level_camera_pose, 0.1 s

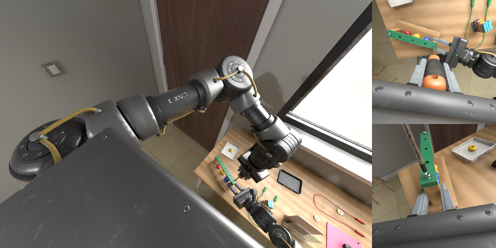R 272 797 176, -37 47 80, 91 0 42, 24. L 270 599 178, 0 100 0, 46 0 -89, 32. Base. Camera 871, 0 78 62, 100 0 0
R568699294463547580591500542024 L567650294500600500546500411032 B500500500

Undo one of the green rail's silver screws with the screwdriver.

R568699294463547580591500542018 L567650294501600500490500400000
